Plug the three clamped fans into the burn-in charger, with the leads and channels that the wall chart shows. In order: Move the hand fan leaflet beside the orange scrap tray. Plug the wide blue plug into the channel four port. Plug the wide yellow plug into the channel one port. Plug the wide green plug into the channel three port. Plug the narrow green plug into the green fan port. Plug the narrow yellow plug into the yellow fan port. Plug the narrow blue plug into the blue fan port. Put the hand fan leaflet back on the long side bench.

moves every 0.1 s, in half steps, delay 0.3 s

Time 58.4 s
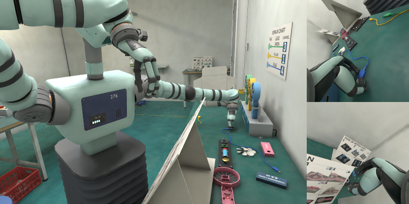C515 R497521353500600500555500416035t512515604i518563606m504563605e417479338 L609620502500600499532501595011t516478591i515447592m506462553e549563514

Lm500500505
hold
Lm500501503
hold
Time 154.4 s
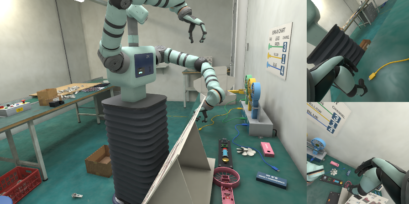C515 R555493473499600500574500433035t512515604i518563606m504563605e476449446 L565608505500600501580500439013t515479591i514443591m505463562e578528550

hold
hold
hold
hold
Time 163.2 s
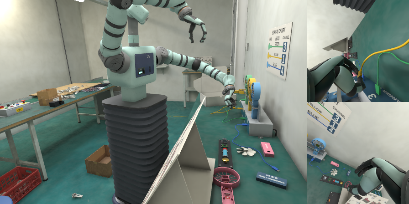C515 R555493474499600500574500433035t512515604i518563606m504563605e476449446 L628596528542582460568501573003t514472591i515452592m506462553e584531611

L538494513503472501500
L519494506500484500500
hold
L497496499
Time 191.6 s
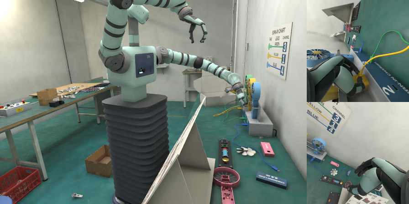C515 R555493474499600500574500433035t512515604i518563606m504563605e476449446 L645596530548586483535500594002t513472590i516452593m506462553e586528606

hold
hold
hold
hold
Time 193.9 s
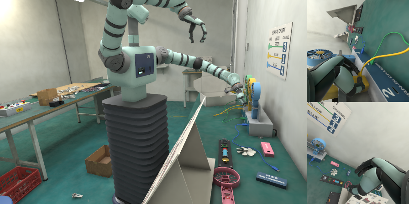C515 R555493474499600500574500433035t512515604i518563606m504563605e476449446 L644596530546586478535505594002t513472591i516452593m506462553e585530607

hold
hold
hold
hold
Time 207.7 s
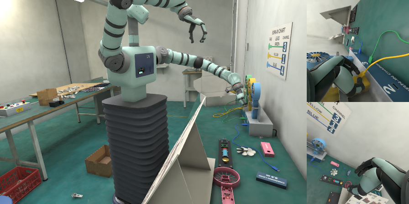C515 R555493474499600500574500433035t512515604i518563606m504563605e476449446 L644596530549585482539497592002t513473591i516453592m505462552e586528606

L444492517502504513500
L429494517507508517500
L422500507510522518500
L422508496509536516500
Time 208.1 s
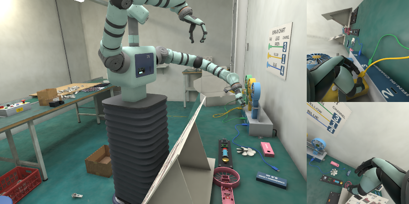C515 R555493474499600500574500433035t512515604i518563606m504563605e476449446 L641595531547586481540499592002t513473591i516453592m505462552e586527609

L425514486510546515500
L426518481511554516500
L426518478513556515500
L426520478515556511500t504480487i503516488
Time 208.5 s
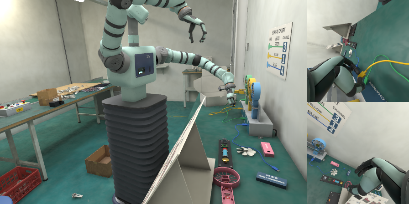C515 R555493474499600500574500433035t512515604i518563606m504563605e476449446 L625596533533592480553499585002t514473591i516453592m505462552e585524613

L425518476516558509500
L425518476516558509500t503478484i502513492
L428524479517554508500t502479485i501508501
L436534481516548506500t502479486i500506504
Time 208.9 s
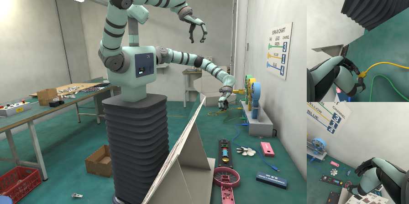C515 R555493474499600500574500433035t512515604i518563606m504563605e476449446 L609601529515597479583499556002t515474593i516455589m505462552e587526603

L454552486512536504500t502481487i500504504m500500501
L472562490506520501500t502483489i500502504
L486554497502508499500t502485490i500500504m500500502
L496538501502502499500t501488492i499497505m500500503
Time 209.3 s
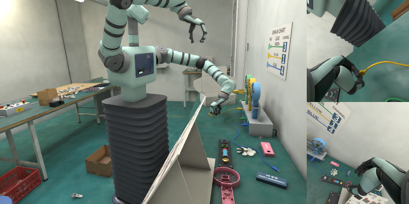C515 R555493474499600500574500433035t512515604i518563606m504563605e476449446 L593608524503599487598500520000t515468593i519468581m505462552e588528589

L497518502t501491494i499495506m500501503
Lm500501504
L498502501i499496506
hold
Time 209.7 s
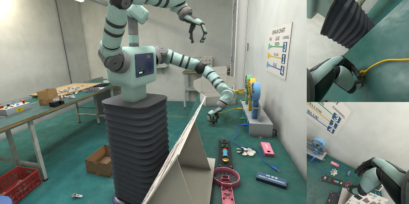C515 R555493474499600500574500433035t512515604i518563606m504563605e476449446 L590620523501599490599500510000t514467594i519469583m505463555e586536580

Lt503490493
hold
L498498501t503489493i502497506
Lt503489492i503498506
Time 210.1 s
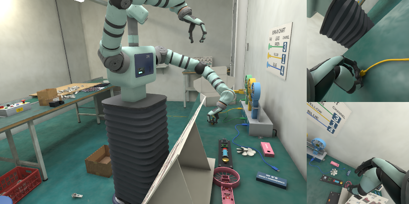C515 R555493474500600500574500433035t512515604i518563606m504563605e476449446 L590620523501599490599500510000t513466593i515468582m505464558e586536580

Lt504488492
Lt504487491i502499505m500500499
L498496501i500500503
Lt504486490
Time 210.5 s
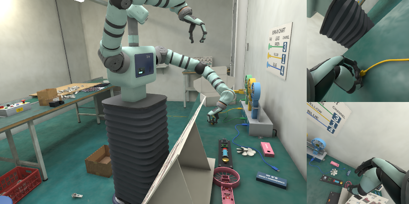C515 R555493473499600500574500433035t512515604i518563606m504563605e476449446 L590620523501599490599500510000t512466594i516468582m505464558e586536581

Lt504485489i500501502
hold
Lt504484488i500501501m500500499
Lt503487490i499498503
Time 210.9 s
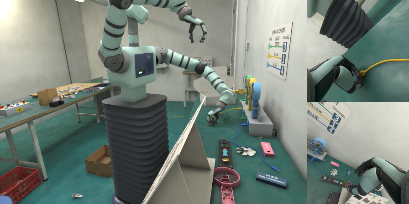C515 R555493474499600500574500433035t512515604i518563606m504563605e476449446 L590620523501599490599500510000t513466594i518468583m505463557e586536581

L497498499t502497495i497488507m500500502
Lt502509497i497480508m500501503
Lt501513497i496477508m500502504
Lt501512498i496477508m500501503
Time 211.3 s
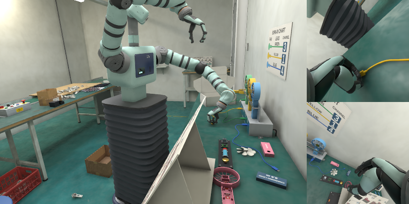C515 R555493474499600500574500433035t512515604i518563606m504563605e476449446 L590620523501599490599500510000t513466594i518468583m506463556e586536581

Lm500500502
Li499493501m500498502
hold
hold
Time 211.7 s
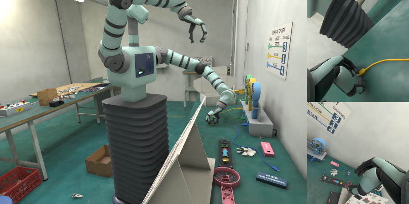C515 R555493474499600500574500433035t512515604i518563606m504563605e476449446 L590620523501599490599500510010t514477591i515445591m506465561e586536581

hold
Li500501500
hold
L497482499
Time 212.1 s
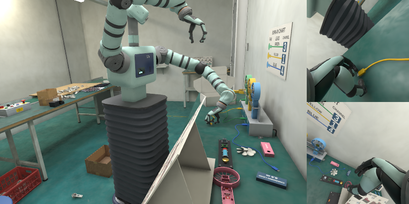C515 R555493474499600500574500433035t512515604i518563606m504563605e476449446 L590620523501599490599500510014t514479591i514441592m506463562e586536581

L501462497503500501500
L502450492510500500500
L499444484516500501500
L497458485516500501500
L498480494
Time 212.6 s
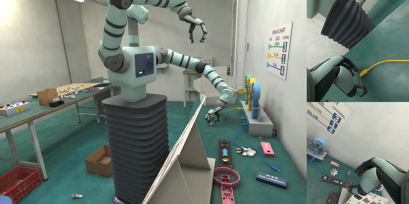C515 R555493474499600500574500433035t512515604i518563606m504563605e476449446 L590617523501600490599500510014t514479591i514441592m506463562e587533581

hold
L498496501
hold
hold
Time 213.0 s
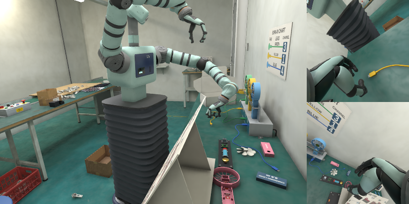C515 R555493473499600500574500433035t512515604i518563606m504563605e476449446 L590609521501600500599499510014t514479591i514441592m506463562e588528577

hold
hold
hold
hold
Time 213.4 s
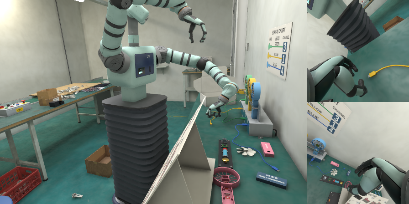C515 R555493474499600500574500433035t512515604i518563606m504563605e476449446 L590609521500600500599500510014t514479591i514441592m506463562e588528577

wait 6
L495506506500510500500
L492518513501520502500t500498499i500503499m500500499
L491526518501528502500t501500500i500501500m499500500
L489530520500534500500t500498499i500502499
L491534516502528499500t501500500i500500501m500500501
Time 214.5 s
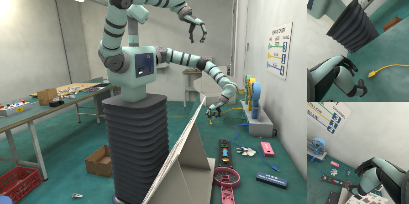C515 R555493474499600500574500433035t512515604i518563606m504563605e476449446 L590610522500600500600500505014t514479591i514442592m506463562e587529576

L495536511502518499500
L495530506
L497520502499502498500
L498508501
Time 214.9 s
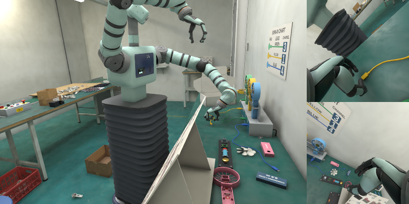C515 R555493474499600500574500433035t512515604i518563606m504563605e476449446 L589617525499600500599501486012t514478590i514443591m505463562e586532572

hold
hold
Li500499500
Lt500498500i500503500
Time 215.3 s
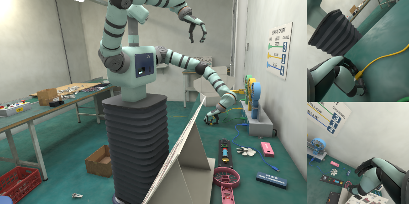C515 R555493474499600500574500433035t512515604i518563606m504563605e476449446 L588622526500600500598500482013t515478590i514443592m505463563e584535570

Lt500495500i501505500
Li500505500
Li501504500
Lt500498500i500504500
Li501504501
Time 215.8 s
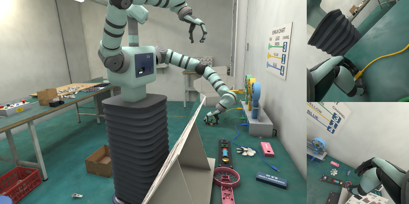C515 R555493473499600500574500433035t512515604i518563606m504563605e476449446 L588622526500600500598500482009t515476590i515446591m505463563e584535570

Lt500498500i500504501
Lt500501500i500499500
Lt500500499i500501499m500500499
Lt500497498i500503498m500500497
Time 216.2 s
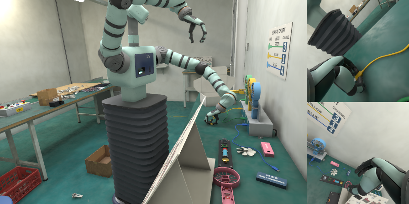C515 R555493474499600500574500433035t512515604i518563606m504563605e476449446 L588622526500600500598500482004t515473590i515450591m505463563e584535570

Lt501495498i501505498
Lm500500497
Lt501494498i501505498m500500497
hold
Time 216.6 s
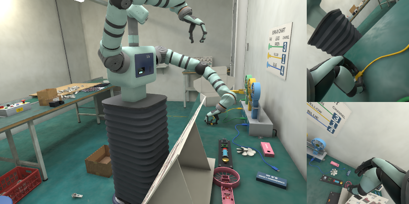C515 R555493473499600500574500433035t512515604i518563606m504563605e476449446 L589622526500600500598500482003t515473590i515451591m505463561e584535570

Lm500500497
Li501506498
Lm500500497
L498498501
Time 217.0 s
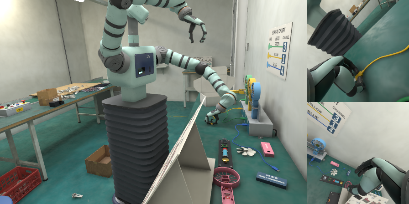C515 R555493474499600500574500433035t512515604i518563606m504563605e476449446 L588622526500600500598500482003t515473590i516451591m505463558e584535570

hold
Lm500500498
hold
hold
L498500504487500502500t500496498i500504498m500499499
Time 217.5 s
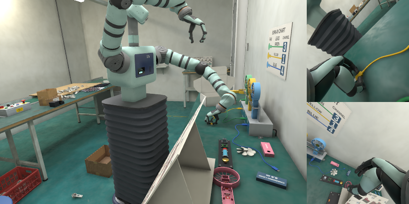C515 R555493473499600500574500433035t512515604i518563606m504563605e476449446 L588622526500600500598500482003t515473590i516452591m506463555e584535570

L498500504473500504500
L499498506461500507500t500497499i500503499
L498498504451500510500m500500501
L499500503448500509500i500502499
L501500504448500509500t500497499m500501502
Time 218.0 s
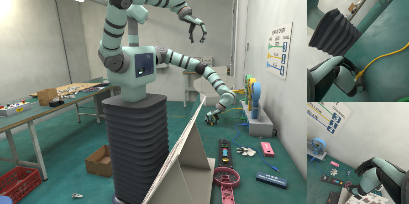C515 R555493473499600500574500433035t512515604i518563606m504563605e476449446 L588622525498599487598500482003t515473590i515452591m506462553e585536578

L501500504448500509500
L499500503448500509500i500502500m500500502
L498500501458500507500
L497500502471500503500m500500501
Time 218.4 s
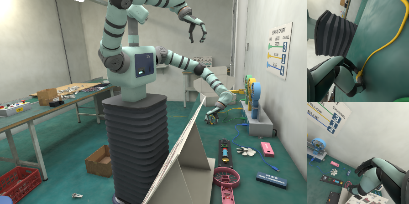C515 R555493474499600500574500433035t512515604i518563606m504563605e476449446 L588621525492589456598500482003t515473590i515452591m505462554e585539588

L497500502484500501500
L497500499
hold
hold
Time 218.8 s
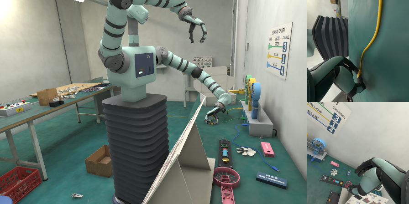C515 R555493474499600500574500433035t512515604i518563606m504563605e476449446 L589621525487571431598500482003t514473590i515452591m505463555e581545595

hold
Lt501493497i501506497m500500501
Lt502486493i502512493
Lt503481489i504517489m500500499
hold
L498492501t503481489i502518488m500500498
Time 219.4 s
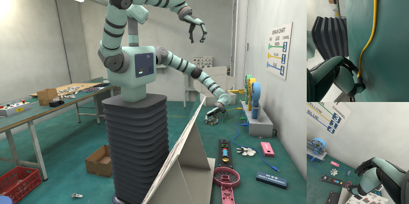C515 R555493474499600500574500433035t512515604i518563606m504563605e476449446 L589621525487570429598500482003t514473590i515452591m506463556e581545596

L497480499498500501500m500500498
L497470499m500499498
L497462499
L496460498
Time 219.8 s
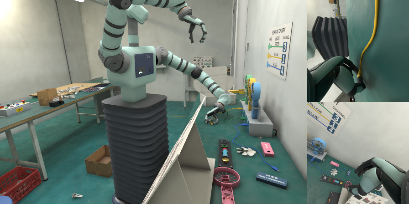C515 R555493474499600500574500433035t512515604i518563606m504563605e476449446 L588620525487570429598500482002t515472591i516452592m506463555e582545596

L496460498
L496468498
L497478499
L497488499
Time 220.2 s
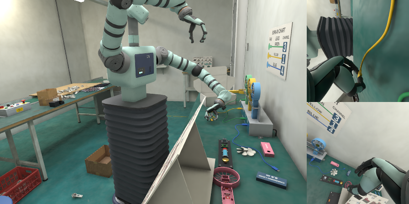C515 R555493474499600500574500433035t512515604i518563606m504563605e476449446 L588612524487569429598500482003t515472591i516452592m506462553e583540600

hold
hold
L498472501
L506450501501496502500
